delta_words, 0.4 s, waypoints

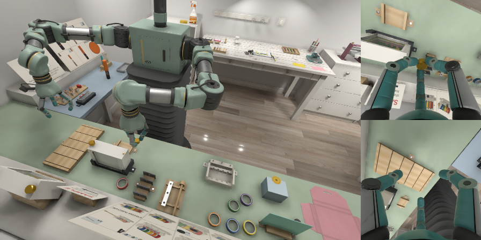R -551 553 627, -2 100 -3, 30 4 95, 85, tips 0 -51 147, 44 25 147, -43 25 146. L -149 556 460, 1 100 1, 86 -1 51, 19, tips 0 19 147, 13 -8 146, -15 -10 147. Base. Camera 742, 4 68 73, 100 -6 0

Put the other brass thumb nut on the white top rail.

R right 0 tipaway 0t500500500i499500499m500500500 L left 59 down 14 near 26 ccw 4 close 14t500486493i486507493m517512490 B500499500
